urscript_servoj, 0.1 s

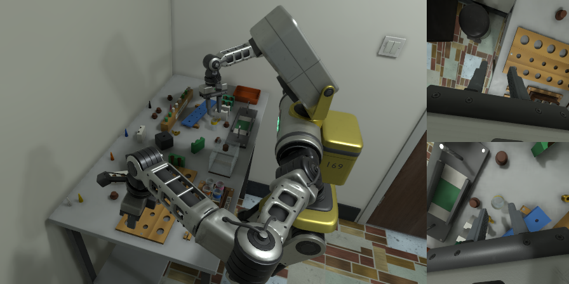R joints 120 68 -124 112 -70 81 -93, 368 -289 96, -13 16 -98, 75 66 0, 37. L joints 130 71 -121 107 -83 83 33, 438 360 171, 21 0 -98, 0 -100 0, 37. Torso joints 386. Base. Camera 179 792 833, 13 -76 -64, -97 -22 6
servoj([2.0893, 1.1853, -2.1563, 1.9592, -1.2206, 1.4118, -1.6161]) # right
rq_move(169) # right
servoj([2.2645, 1.2426, -2.1118, 1.8663, -1.4507, 1.4546, 0.5789]) # left
rq_move(168) # left
set_torso([0.386])
set_base([0.000, 0.000, 0.0000])

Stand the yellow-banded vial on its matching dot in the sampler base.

servoj([2.0399, 1.1866, -2.1543, 2.0005, -1.2585, 1.3649, -1.5790]) # right
servoj([2.2656, 1.2417, -2.1112, 1.8656, -1.4496, 1.4560, 0.5788]) # left
set_base([0.000, 0.000, -0.0003])
